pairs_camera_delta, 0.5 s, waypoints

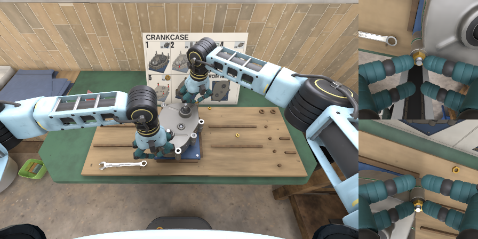R 61 -81 667, -2 50 86, 95 -26 18, 5, tips 19 -10 109, 19 11 109, -19 12 110, -19 -12 109. L -77 108 536, 2 64 77, 97 -19 13, 9, tips 19 13 109, 19 -12 109, -19 -11 109, -19 11 109. Base. Head 0 55. Camera 605, 0 -57 -82

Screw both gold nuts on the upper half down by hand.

R: position x=+15 y=+2 z=+2 rotation rx=+0.3 ry=+23.2 rz=+33.5 grip=-5 thumb thumb_x=+0 thumb_y=+5 thumb_z=-2 index index_x=+0 index_y=-7 index_z=-2 middle middle_x=+0 middle_y=-7 middle_z=-3 ring ring_x=+0 ring_y=+4 ring_z=-2 | L: position x=-14 y=-1 z=+3 rotation rx=+0.0 ry=+23.5 rz=+33.5 grip=-7 thumb thumb_x=+0 thumb_y=-5 thumb_z=+0 index index_x=+0 index_y=+3 index_z=-1 middle middle_x=+0 middle_y=+6 middle_z=+0 ring ring_x=+0 ring_y=-7 ring_z=+0 | base forward=+0 left=+0 turn_left=+0.0 | head pan=+0.1 tilt=+0.0
